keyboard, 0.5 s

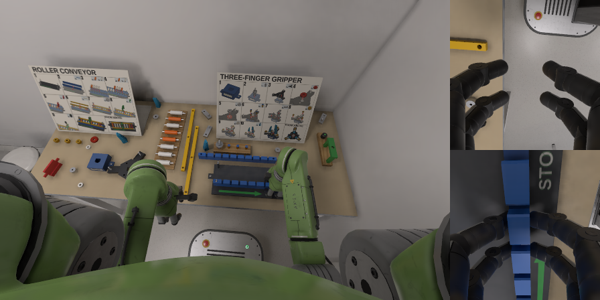R 187 770 239, -4 100 0, -8 0 -100, 10, tips 18 -16 147, 18 10 143, -18 10 144, -18 -16 147. L -165 644 134, 0 100 0, -2 0 -100, 33, tips 18 25 146, 18 -25 147, -18 -25 147, -18 25 147. Base. Camera 806, 0 88 47, 100 0 0

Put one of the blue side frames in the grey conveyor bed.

R> f8 x10 thumb 0 -13 7 index 0 14 10 middle 0 15 11 ring 0 -17 10 L> x1
